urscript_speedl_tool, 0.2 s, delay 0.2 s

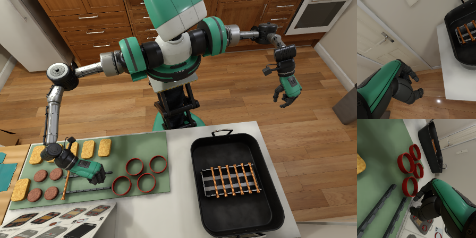R -365 761 146, 4 88 -46, 99 1 11, 7, tips 15 31 125, 16 62 126, 7 44 74, -10 40 66, -21 39 59. L 445 644 462, 0 100 0, -53 0 85, 10, tips 15 -29 124, 15 -64 125, 7 -44 74, -10 -40 66, -21 -39 59. Base. Camera 846, -2 86 51, 100 2 0

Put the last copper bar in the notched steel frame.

speedl(in_tool([0.039, -0.231, 0.028, 0.12, 0.03, -0.04]), a=5) # right
rq_move(238) # right
set_thumb([0.000, 0.000, 0.000]) # right
set_index([0.000, 0.000, 0.000]) # right
set_middle([0.000, 0.000, 0.000]) # right
set_ring([0.000, 0.000, 0.000]) # right
set_little([0.000, 0.000, 0.000]) # right
speedl(in_tool([0.000, 0.000, 0.000, 0.00, 0.00, 0.00]), a=5) # left
rq_move(227) # left
set_thumb([0.000, 0.000, 0.000]) # left
set_index([0.000, 0.000, 0.000]) # left
set_middle([0.000, 0.000, 0.000]) # left
set_ring([0.000, 0.000, 0.000]) # left
set_little([0.000, 0.000, 0.000]) # left
set_base([0.000, 0.000, 0.00])
